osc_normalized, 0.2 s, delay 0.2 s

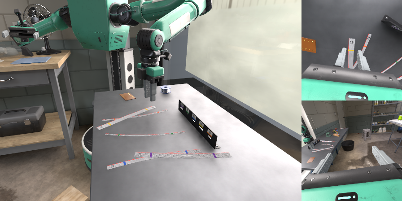R 512 -65 1110, 60 79 -10, 80 -60 9, 110. L 426 588 904, 0 -1 -100, 47 88 -1, 31. Camera 982 913 1173, -79 -46 -41, -50 87 -1

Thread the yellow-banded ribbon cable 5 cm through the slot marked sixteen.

[0.000, 0.002, 0.000, 0.000, 0.000, 0.001, -1.00, -0.008, -0.002, -0.028, 0.005, -0.001, 0.016, 0.44]
